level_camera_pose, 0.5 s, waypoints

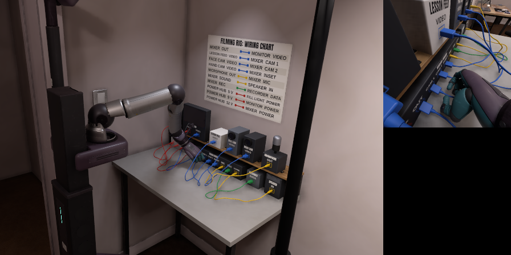R 78 821 1717, 24 85 47, 73 16 -66, 6, tips 17 32 106, 18 63 108, 6 43 74, -10 40 66, -21 39 60. Base. Camera 858, 2 34 94, 100 -5 0
R520705679524585547573516434006t500500500i500500500m500500500r500500500l500500500 B500500500

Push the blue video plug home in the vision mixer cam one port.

R502671664514582555576526441006i500499500r500499500
